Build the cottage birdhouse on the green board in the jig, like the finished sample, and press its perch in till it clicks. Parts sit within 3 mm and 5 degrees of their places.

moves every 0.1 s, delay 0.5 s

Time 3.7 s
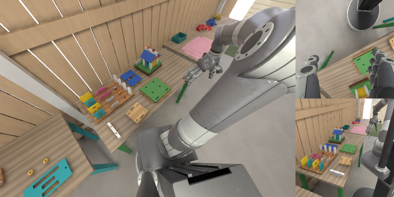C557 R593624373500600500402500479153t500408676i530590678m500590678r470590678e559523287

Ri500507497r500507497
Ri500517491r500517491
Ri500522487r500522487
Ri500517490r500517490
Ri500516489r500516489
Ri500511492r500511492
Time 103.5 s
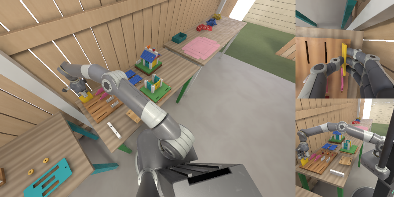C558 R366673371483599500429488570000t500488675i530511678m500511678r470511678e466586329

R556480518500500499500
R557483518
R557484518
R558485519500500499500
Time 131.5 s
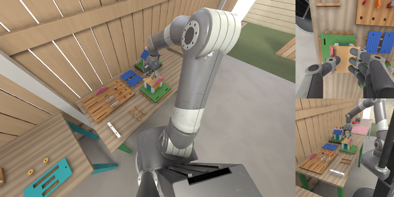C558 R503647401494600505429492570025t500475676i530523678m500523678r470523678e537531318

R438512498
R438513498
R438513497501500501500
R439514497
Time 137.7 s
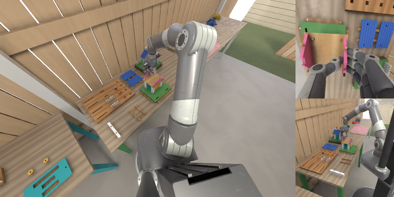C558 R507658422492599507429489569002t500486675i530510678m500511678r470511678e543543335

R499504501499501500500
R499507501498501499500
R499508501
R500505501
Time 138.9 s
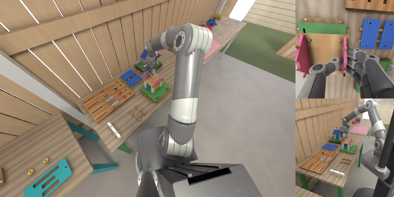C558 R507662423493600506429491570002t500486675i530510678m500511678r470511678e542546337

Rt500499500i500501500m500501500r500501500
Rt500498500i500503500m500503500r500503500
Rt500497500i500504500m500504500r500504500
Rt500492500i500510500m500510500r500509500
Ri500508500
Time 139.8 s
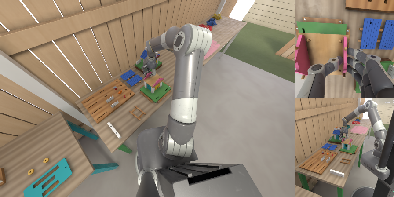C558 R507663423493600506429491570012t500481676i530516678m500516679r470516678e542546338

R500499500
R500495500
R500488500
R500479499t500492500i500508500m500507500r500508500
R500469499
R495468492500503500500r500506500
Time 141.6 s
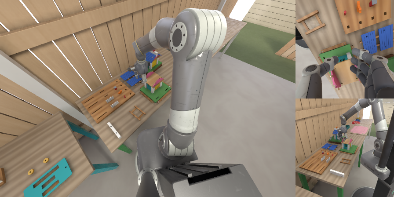C558 R488650389497600506466493594037t500469676i530529678m500529679r470529678e530528310

R471514451499519500500
R471514451499519500500
R471515451499518500500
R472516451500518500500
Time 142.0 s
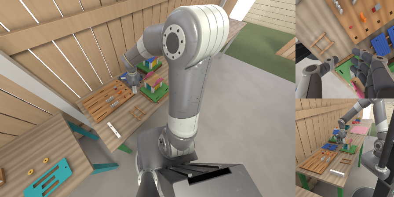C558 R475655367499600507493493600037t500469676i530529678m500529679r470529678e525525301

R472517451500519500500e482504499
R471517451500519500500
R472519451500518500500
R472520452500518500500
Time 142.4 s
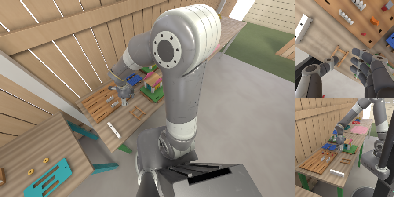C558 R462661345501600506522494597037t500469676i530529678m500529679r470529678e518524297

R473521454500518500500
R477522461500515501500
R484521471500510501500
R491517483500506500500
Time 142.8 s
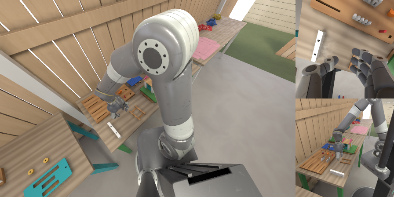C558 R450669323504600506548493588037t500469676i530529678m500529679r470529678e508527296

R497512494
R500508500
R501505500
R500503500
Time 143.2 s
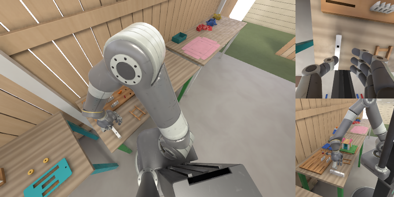C558 R439679304505600506567492574037t500469676i530529678m500529679r470529678e495532294

hold
hold
hold
R501504500
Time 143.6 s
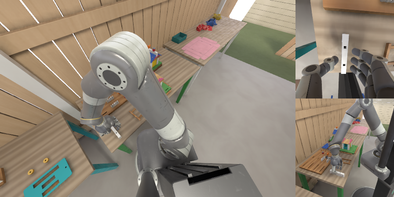C558 R438684301506600506570492571037t500469676i530529678m500529679r470529678e491534294

R501510500t500504500i500495500m500494500r500496500
R501515500t500512500i500487500m500487500r500488500
R500518500r500488500
R500515500t500505500i500494499m500493499r500494500
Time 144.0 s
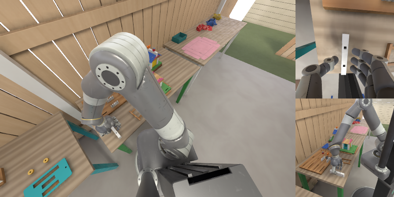C558 R438684301506600505570492571037t500469676i530529678m500529679r470529678e490534295

R500509500500500501500t500505500i500497499r500496500
R500504500t500509497i500495498m500494498r500496498
Rt500518492i500490496m500489496r500491496
Rt500522490i500487496m500486495r500488495
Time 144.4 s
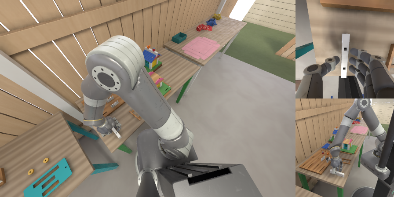C558 R438690301506600505570492571019t500477676i530520679m500519679r470520678e486537296

Rt500520491i500488496
R501499500t500521491i500488496m500486495r500488496
R502493502
R505486507
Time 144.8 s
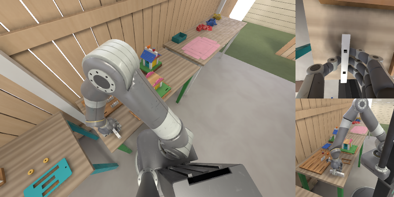C558 R438693301505600505570493571015t500479676i530518678m500518678r470518678e484538296

R514477520
R524472533
R531470542t500520491m500487495r500489496
R534471546
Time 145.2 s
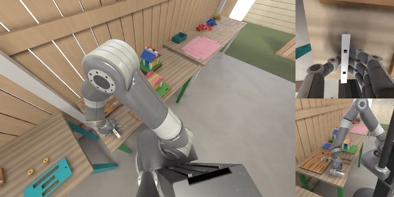C558 R438692301505600505570493571014t500480675i530517678m500517678r470517678e486538296

R535472549i500489496
R536474549
R536475549
R535475549
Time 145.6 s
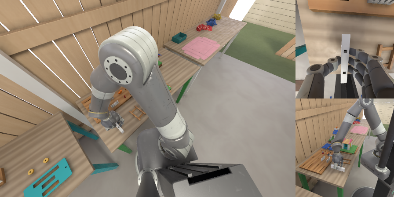C558 R447680314505600505570493571014t500480675i530517678m500517678r470517678e500530297

R535476550
R536477551
R536477550
R536477550
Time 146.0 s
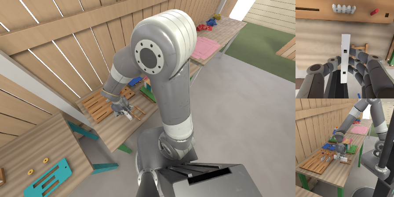C558 R463668336504600505570493571014t500480675i530517678m500517678r470517678e515525297

R536478550
R536479551
R537480551e511504518
R537481551
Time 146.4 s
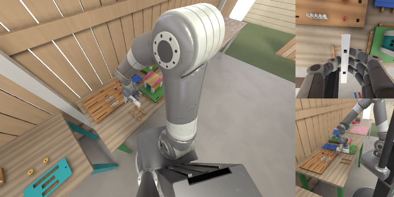C558 R479658358504600505570494571014t500480675i530517678m500517678r470517678e523524297

R537482551
R536483551
R534486548
R531492543
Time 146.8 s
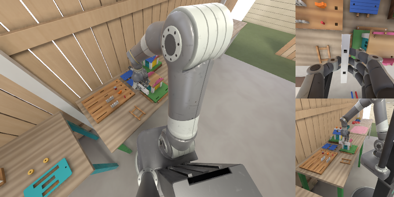C558 R495649381505600505570493571014t500480675i530517678m500517678r470517678e527525303

R522502530
R512510516
R504512506
R500510501
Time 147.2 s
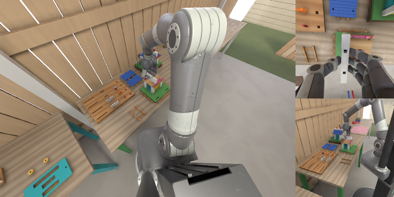C558 R510641403505600505570494571014t500480675i530517678m500517678r470517678e531529314

R499507499
R500504499
R500502500
hold
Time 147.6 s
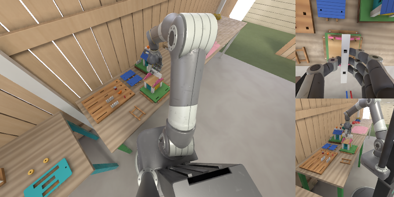C558 R517644412505600505570493571014t500480675i530517678m500517678r470517678e532534321

hold
hold
hold
hold
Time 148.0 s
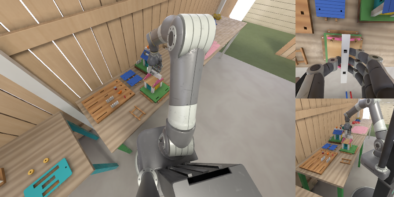C558 R517647412505600505570493571014t500480675i530517678m500517678r470517678e532534322

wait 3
R501503500500501500500
R501506500501501500500
R501506500
R500505500
R500507500
R500508500
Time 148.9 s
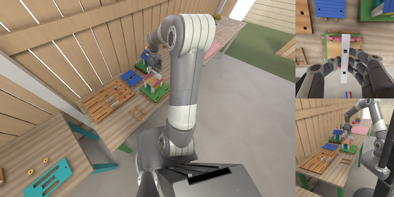C558 R517647412505600505570493571014t500480675i530517678m500517678r470517678e532534322

R500506500
R500504500
R500503500
R500503500
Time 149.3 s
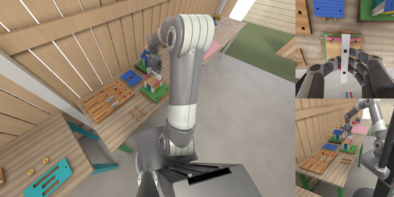C558 R517650413505600506570492570014t500480675i530517678m500517678r470517678e532535323

hold
hold
Rt500510496i500495498m500494498r500494498
Rt500499500i500499500m500499500r500499500
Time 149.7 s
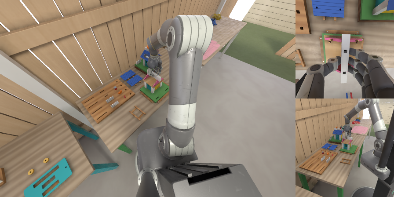C558 R517652413505600506571492570014t500480675i530517678m500517678r470517678e532535324

R500500499t500499500i500501500m500501500r500502500
Rt500498500i500503500m500503500r500503500
Rt500497500i500504500m500504500r500504500
Rt500492500i500509500m500509500r500508500
Rt500493500
Rt500496500i500505500
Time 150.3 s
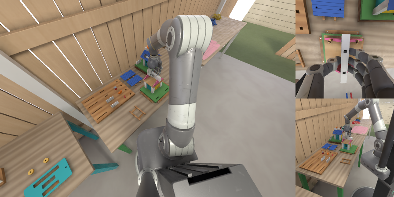C558 R517652413505600506571492570017t500478676i530518678m500518678r470518678e532535324

hold
hold
hold
R500499500
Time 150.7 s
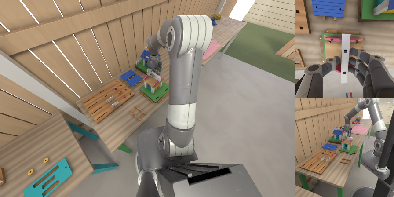C558 R517653412505600506571492570031t500472676i530526678m500526678r470525678e532535324

R500496500
R500491500
R500487500
R500485500t500499500
R500488500
R500494501
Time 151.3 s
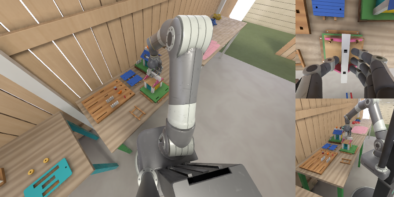C558 R517652412505600506571492570034t500471676i530527678m500528678r470527678e532535324

hold
hold
hold
Rt500497502i500505502m500503501r500505502
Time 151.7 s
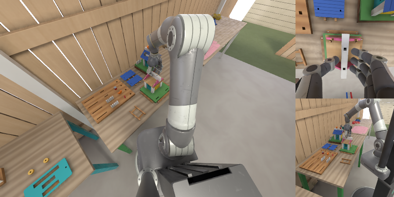C558 R517647412505600506571492570034t500470676i530527678m500528678r470527678e532533321

Rt500482505i500523504m500518504r500522504
Rt500460506i500555502m500540505r500555502
Rt500445499i500581484m500553499r500581484
Rt500452495i500570475m500544495r500571475
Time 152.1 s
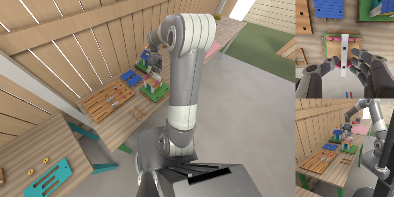C558 R517646413505600506571492570035t500470676i530527678m500528678r470527678e532534321

Rt500472493i500541478r500541478
Rt500487496i500517488
Ri500507494r500507494
Rt500498499
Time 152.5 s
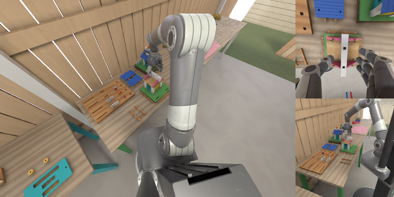C558 R517646413505600506571492570106t500436682i530581681m500565684r470581681e532534322

R499496498t500508500m500492500
R496490496t500512500m500488500
R484488490m500489499
R467491481t500508499m500490499
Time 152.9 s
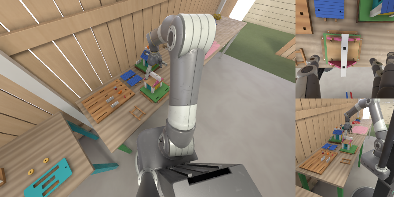C558 R517646413505600506571492570153t500407676i530624658m500590678r470622659e532534322

R453498475t500507499m500489500
R445506475t500507499m500488500
R441513479t500507499m500488500
R440518484499499500500t500507500m500489500e481508509
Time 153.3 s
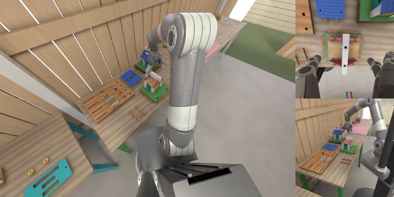C558 R514643410505600506571492570137t500418677i530620661m500578679r470625657e531532319

R439520489t500508500m500488500e479513515
R440521494t500508500m500488500
R439522498t500509500m500488500
R440524501t500509500m500488500
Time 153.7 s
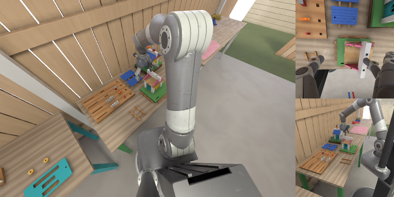C558 R491645400505600506571492570115t500426676i530620661m500565678r470625657e524531315

R441525505t500510500m500488500
R442526508t500510500m500488500
R444529511500499500500t500510500m500488500
R446532513t500509500m500490500
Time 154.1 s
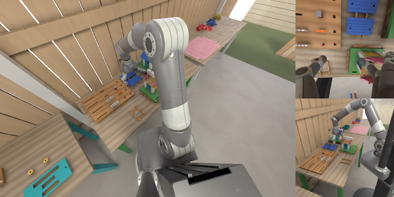C558 R468653397506600505570492571096t500433676i530620661m500552678r470625657e516536321

R454534513501499501500t500511500m500495500
R467533510t500512500m500496500
R481527506t500512500m500498500
R493517504t500512500
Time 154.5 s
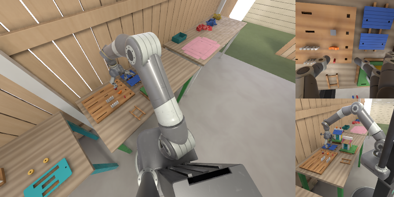C558 R438666399506600505570492571067t500445676i530620661m500536678r470625657e495553332

R500509502t500503499m500496499
R502505501t500511497i500502498m500482494r500495504
Rt500503500i500504496m500499500r500501500
Rt500511498i500503498m500490497r500497503
